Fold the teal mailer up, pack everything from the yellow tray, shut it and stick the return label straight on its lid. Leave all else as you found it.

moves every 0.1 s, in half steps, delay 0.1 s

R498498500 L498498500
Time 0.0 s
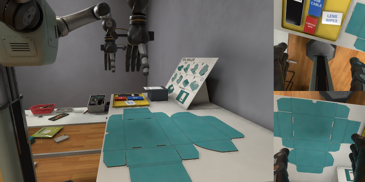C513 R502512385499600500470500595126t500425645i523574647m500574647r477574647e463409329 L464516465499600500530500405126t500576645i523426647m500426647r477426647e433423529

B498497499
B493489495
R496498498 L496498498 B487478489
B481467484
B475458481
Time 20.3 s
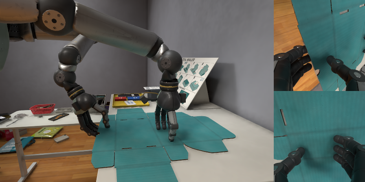C513 R527564369501600500488500599059t500460644i523538646m500538646r477538646e455475339 L466566381556582487580443482029t500524645i523477646m500477646r477477646e442470454

Rt500500501r500501501 L504448499
L504432499e501446498
L513420500e493434504
L519418500
L529416501
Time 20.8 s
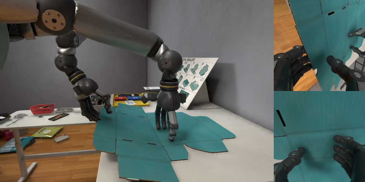C513 R527564369501600500488500599059t500460645i523538646m500538646r477538647e455475339 L469550381556582487580443482030t500524645i523476647m500477646r477477646e441458455

Ri500502502m500502501 L535420502
L537430503i500503499
L534446504
Ri500502501r500502500 L525464501i500504499
L511486499
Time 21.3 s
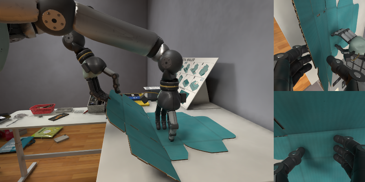C513 R527564369500600500488500599059t500461645i523538647m500538647r477538647e455475339 L477533382556582487580443482030t500524645i523475647m500477646r477477646e436447459

L487522496i500505499
L466552494e515524486
Rr500499500 L458570493e518534482
L460576494i500504499
L462578495i500503499
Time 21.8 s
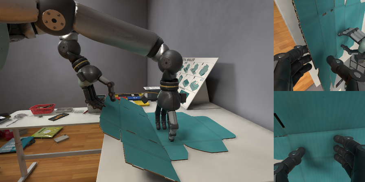C513 R527564369500600500488500599059t500461645i523538647m500538647r477539647e455475339 L471543381556582487580443482030t500524645i523478647m500477646r477477646e439450457

R492518498 L460570494
R494508498e503496497 L454542492i500500499
R494496498e504484493 L452508492501500498500t500498500i500501500m500502500r500502500
R494484498t500499500i500503501m500503500e504480495 L467468492499498491500t500495500i500503501m500505500r500505500e512462454
R497474491502500499500t500498500i500504501m500504500r500501500 L489442495498494485500t500495500e508418440
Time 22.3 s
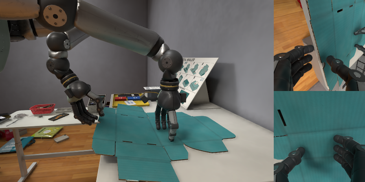C513 R527564369500600500488500599060t500460645i523538647m500538647r477538647e456473338 L461554380556582487580442482029t500524645i523480645m500477646r477478646e443460450

R507466464511502499500t500495500i500505500m500505500r500505500 L519444491499494483500t500495500i500503501m500505500r500505500e501414442
R519466439521504500500t500492500i500507499m500507500r500509500 L544464486499494483500t500495500i500504500m500505500r500505500e498450466
R522470434535508500500t500492500i500506499 L562484483497494482500t500499500i500501500m500501500r500501500e500490485
R520476443547510502500 L570498484497494482500t500492498i500504499m500503499r500503499e505518497
R521472446552510499500 L572500484497494482500t500498500i500502500m500501500r500501500e508538507
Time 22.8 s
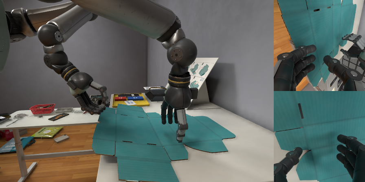C513 R531556358500598519492481598075t500453645i523546647m500546647r477546647e462464318 L471544378570571489570429488016t500518645i523484647m500484646r477484646e444445438

R518476447552510499500 L567502487499494483500t500496499i500502500m500502500r500502500
R522476448554510500500 L566510491497494482500t500492497i500505499m500505499r500505499
R527484454554510502500 L561520492498494480500t500500501i500501500m500499500r500499500
R538494464554510502500 L551538499498494480500t500502501i500499500m500500501r500500501
R542504477550510501500 L537554503496494484500m500499501
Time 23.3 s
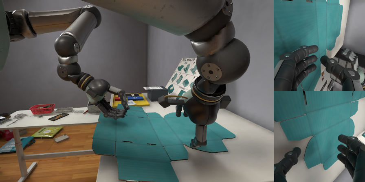C513 R539551346504578563501437578078t500451645i523547647m500547647r477547647e462470283 L490547374581558492558419493008t500512644i523488646m500487646r477487646e446454437

R541510488540508500500 L519562506497496491500t500503501e510532476
R532508497525506499500 L501556502e506518473
R514502502 L494544500e506512475
L494530500
L494514500
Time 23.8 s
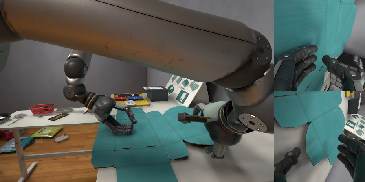C513 R548552344507559580505420559078t500451645i523547647m500547647r477547647e462483291 L494561375585553493553415496010t500515645i523488646m500488646r477488647e448463432

R494500500500500500500 L496512501m500497501r500497500
Li500494502m500495501r500495501
L498508501500500500500i500493503m500493502r500493501
Li500491503m500492502r500492502
Li500491503m500491502r500491502
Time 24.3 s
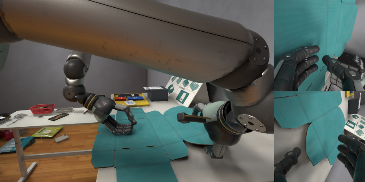C513 R548552344507559580505420559078t500451645i523547647m500547647r477547647e462484292 L494561375584553493553415495007t500515645i523491645m500491645r477491645e448463431

Li500491503m500491502r500491502
R497498503 Li500490503m500490503r500490503
R498498506 Lr500490503
Li500490503m500490503r500490503
L496512501i500490502m500490502r500490502
Li500490502m500490502r500489502
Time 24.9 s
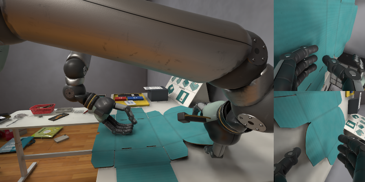C513 R548552344507559580505420559078t500451645i523547647m500547647r477547647e462484293 L494561375584553493553415496009t500515645i523488647m500488646r477488646e448463432

Li500490502m500489502
R498504506 Li500489502
R501516511
R502522515 Lr500489503
R498516514e495520515 Lm500490502
R496508513e497508497 Lm500489502
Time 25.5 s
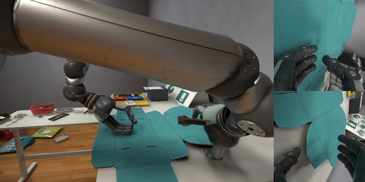C513 R549555346507559580505420559078t500451645i523547647m500547647r477547647e462488298 L494561375584553493553415496011t500515645i523487647m500487646r477487646e448463432

R495500517e499500498
R492500525e500500506 Li500490502r500490502
R491498529
R494494527
R494488527
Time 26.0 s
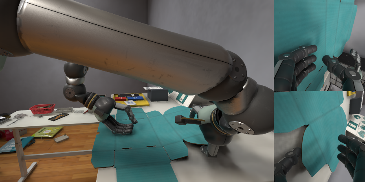C513 R548556351507559580505420559077t500452645i523547647m500547647r477547647e462487297 L494561375585553493553415496011t500515645i523486647m500486646r477486647e448462432

R485484527504492493500
R466478521513476472500
R453474517517462457500t500501500
R445472517517456451500
R444476520518454449500
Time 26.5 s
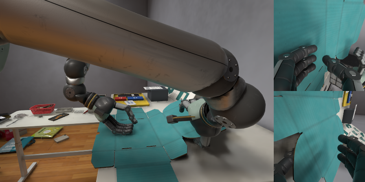C513 R542552357504552585481417552079t500450645i523547647m500547647r477547647e461485286 L494561375584553493553415496011t500515645i523486647m500486646r477486647e448462432

R445478517516454448500
R446484506513452445500t500502500
R447488494509446436500
R449490490507446435500
R454486492505460451500t500504500 Lm500490503
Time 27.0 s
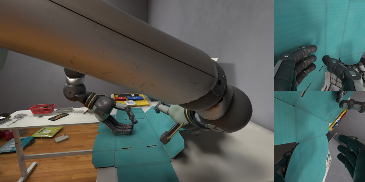C513 R528547358488543589424438520081t500448645i523547647m500547647r477547647e459482276 L494560375584553494553415495012t500515645i523486647m500486646r477486647e448462432

R458482493500472466500t500505500
R459482496498476472500t500506500
R458484495499476475500t500506500 Lm500490502
R456490495499476475500
R452492494497478476500t500506501
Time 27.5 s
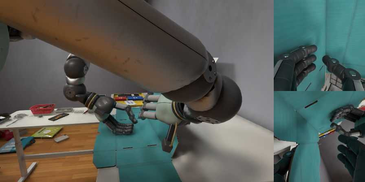C513 R517544355479546586406467495080t500449644i523547647m500547647r477547647e457473269 L494560375584553494553415495012t500515645i523486647m500486647r477486647e448462432

R449494495495482482500t500506501 Lr500491501
R449498495493490489500t500506501
R449504495493494496500
R451508495494498498500t500505500e487492475
R454512499494498498500e489498476 Li500491502r500490502
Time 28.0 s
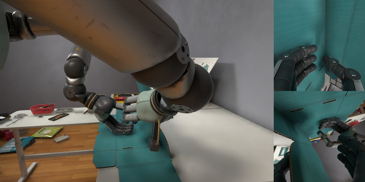C513 R504544353476552582403480484078t500450645i523547647m500547647r477547647e454464262 L494560375585553494553415495012t500515645i523486647m500486647r477486646e448462432

R458514500494498500500e492500485 Lm500491502
R467516498494500500500e494500492 Lr500490503
R475516499494500500500e496506493
R484512499e500508494 Lm500491501
R496504501m500501499e502512501
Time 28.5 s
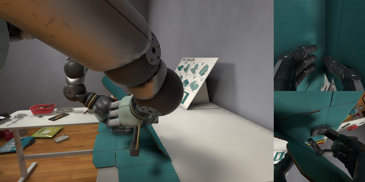C513 R495547352476556580403481484077t500452645i523547647m500547647r477547647e451464256 L494560375584553493553415495012t500515645i523486647m500486647r477486646e448462432

R518490501501500504500t500505500e508508515
R542478505505500504500 Lm500490502
R561478506508500502500m500501500
R567486508508504507500t500502500
R569492513507510512500t500501500
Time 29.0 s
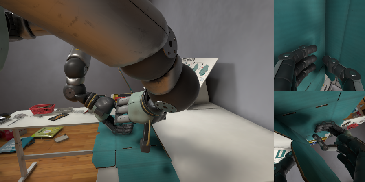C513 R502544352475553581403480483076t500454645i523547647m500548646r477547647e453466260 L494561375585553493553415495011t500515645i523486647m500487646r477486647e448462431

R568500517504518522500t500499500
R568508519502528534500t500497500m500499500
R558512501500530534500t500499500i500498500m500497500r500498500 L494510500m500490503
R537508453500518519500i500494500m500493500r500494500 L494500498
R519500412t500499500i500491500m500491500r500491500 L492488498
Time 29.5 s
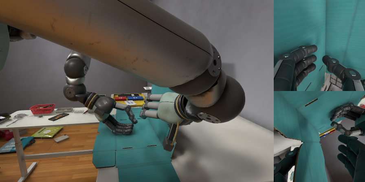C513 R519545356478546586408462497077t500453645i523547647m500548646r477547647e458477272 L494561375584553493553415495011t500515645i523486647m500486646r477486647e448462432

R501500394i500489500m500489500r500489500 L490480499i500493502
R480498402495500494500i500488500m500488500r500488500 L495472503496494501500t500503500i500494501m500493500r500494500
R449500422488496486500i500488500m500488500r500488500 L506464508489480509500t500507500i500499499m500499498r500499498
R425502446480492475500i500488500m500488500r500488500 L510466516482464518500t500509500i500499498m500500498r500499498e499536518
R408504466473490465500t500504500i500499500m500499500r500499500 L511472520476454522500i500500498r500501498e504518495
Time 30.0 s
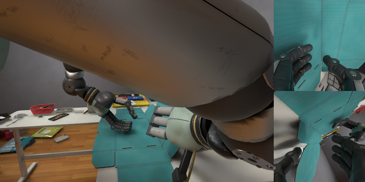C513 R518546331482549585408462503062t500452645i523532647m500532646r477532647e453473259 L494555375583556496556417502024t500518645i523477649m500476648r477476648e448464437

R402504485469488457500t500515499i500496499m500497499r500496499e439444425 L509480517474450523500i500500499e507476469
R399502502466488454500t500502500i500497500m500498500r500497500e438470431 L511486518474448523500e505448458
R397502516465486456500t500502500i500495500m500496500r500495500e446480446 L513492519474448523500e501440463
R399502528465486456500t500502500m500496500e457484462 L513498521473450525500e498446472
R401504537464488455500t500507500m500497500e472496477 L514500523473450525500e496456480
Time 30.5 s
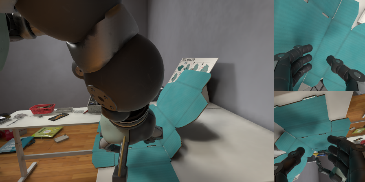C513 R493548327499574567400499498050t500458645i523525647m500526646r477525647e436460238 L498551380566574516561436547030t500525645i523477647m500477647r477477646e448457431

R406504547464488455500t500510500 L514502521473450525500e498488499
R417508558465488456500t500512500 L513504521473450525500e500512513
R433512576466488454500t500512500 L514508523473448527500
R447516584465488456500t500509498i500495498m500495499r500495498 L514508523473450525500e501518511
R459514578470490461500t500501500i500500499m500500501r500501500e605504641 L511510520476458522500e501508502
